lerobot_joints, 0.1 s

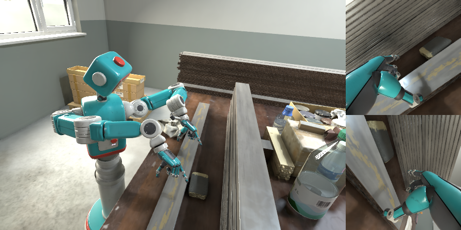R joints 119 -13 -94 49 -106 65 -165, 473 114 89, 33 -29 -90, 70 71 3, 53, tips 10 -7 79, 16 83 75, 4 29 49, -6 27 44, -14 26 40. L joints 41 104 -10 133 76 -71 97, 338 266 87, 29 -30 -91, -71 -71 1, 54, tips 10 7 79, 15 -83 75, 4 -29 49, -7 -26 44, -15 -26 40. Torso joints 176. Camera 821 -93 534, -76 44 -48, 47 88 6
{"right_j1.pos": 119.3, "right_j2.pos": -13.4, "right_j3.pos": -93.8, "right_j4.pos": 48.7, "right_j5.pos": -106.1, "right_j6.pos": 65.1, "right_j7.pos": -165.0, "right_grip.pos": 84, "right_thumb_x.pos": 10.0, "right_thumb_y.pos": -7.4, "right_thumb_z.pos": 79.3, "right_index_x.pos": 15.6, "right_index_y.pos": 83.4, "right_index_z.pos": 74.8, "right_middle_x.pos": 4.0, "right_middle_y.pos": 28.5, "right_middle_z.pos": 49.4, "right_ring_x.pos": -6.2, "right_ring_y.pos": 26.7, "right_ring_z.pos": 43.6, "right_little_x.pos": -14.3, "right_little_y.pos": 26.1, "right_little_z.pos": 39.7, "left_j1.pos": 40.9, "left_j2.pos": 103.8, "left_j3.pos": -10.5, "left_j4.pos": 132.7, "left_j5.pos": 76.3, "left_j6.pos": -71.5, "left_j7.pos": 96.8, "left_grip.pos": 85, "left_thumb_x.pos": 10.1, "left_thumb_y.pos": 7.3, "left_thumb_z.pos": 79.3, "left_index_x.pos": 15.5, "left_index_y.pos": -83.3, "left_index_z.pos": 74.9, "left_middle_x.pos": 3.7, "left_middle_y.pos": -29.2, "left_middle_z.pos": 49.4, "left_ring_x.pos": -6.9, "left_ring_y.pos": -26.3, "left_ring_z.pos": 44.0, "left_little_x.pos": -14.5, "left_little_y.pos": -25.5, "left_little_z.pos": 39.9, "t1.pos": 176.0}

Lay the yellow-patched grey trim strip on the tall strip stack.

{"right_j1.pos": 116.2, "right_j2.pos": -17.1, "right_j3.pos": -95.1, "right_j4.pos": 42.4, "right_j5.pos": -106.9, "right_j6.pos": 62.2, "right_j7.pos": -166.7, "right_grip.pos": 84, "right_thumb_x.pos": 10.0, "right_thumb_y.pos": -7.5, "right_thumb_z.pos": 79.3, "right_index_x.pos": 15.6, "right_index_y.pos": 82.8, "right_index_z.pos": 75.2, "right_middle_x.pos": 4.0, "right_middle_y.pos": 28.5, "right_middle_z.pos": 49.3, "right_ring_x.pos": -6.2, "right_ring_y.pos": 26.7, "right_ring_z.pos": 44.2, "right_little_x.pos": -14.2, "right_little_y.pos": 26.2, "right_little_z.pos": 39.7, "left_j1.pos": 44.5, "left_j2.pos": 105.5, "left_j3.pos": -20.0, "left_j4.pos": 135.2, "left_j5.pos": 71.9, "left_j6.pos": -66.5, "left_j7.pos": 99.8, "left_grip.pos": 85, "left_thumb_x.pos": 10.0, "left_thumb_y.pos": 7.5, "left_thumb_z.pos": 79.3, "left_index_x.pos": 15.4, "left_index_y.pos": -83.4, "left_index_z.pos": 75.0, "left_middle_x.pos": 3.6, "left_middle_y.pos": -28.4, "left_middle_z.pos": 49.8, "left_ring_x.pos": -6.9, "left_ring_y.pos": -26.4, "left_ring_z.pos": 44.6, "left_little_x.pos": -14.3, "left_little_y.pos": -25.5, "left_little_z.pos": 39.9, "t1.pos": 175.9}
